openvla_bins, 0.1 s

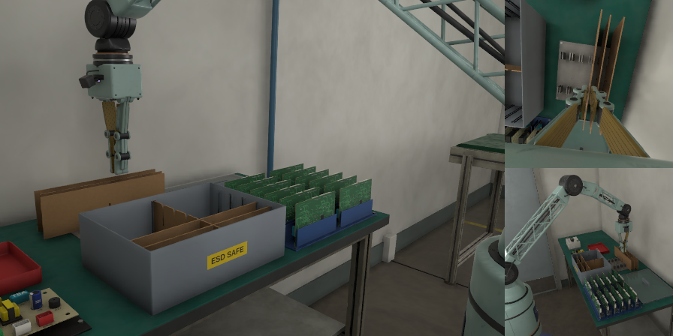R -327 -10 1096, -1 97 22, -72 -16 67, 8. Base. Camera 1160, 2 -97 -24

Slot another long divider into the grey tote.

128 128 128 128 128 128 13 128 128 128
